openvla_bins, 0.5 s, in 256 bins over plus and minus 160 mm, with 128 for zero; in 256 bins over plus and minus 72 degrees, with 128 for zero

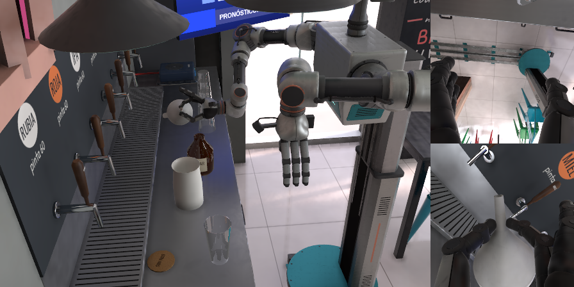R -138 -143 1733, -99 6 -13, -7 -100 2, 12, tips 0 -17 144, 23 85 142, 0 12 146, -23 88 141. L 189 49 1046, 4 85 53, -8 -52 85, 126, tips 0 76 145, 23 -74 147, 0 -74 147, -23 -74 147. Base. Camera 1008, -4 -85 -53

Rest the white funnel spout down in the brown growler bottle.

148 133 95 203 115 141 0 128 128 128 128 128 128 128 128 128 128 128 128 128 128 128 128 128 128 255 128 128 128 128 128 128 128 128 128 128 128 128 128 128 128
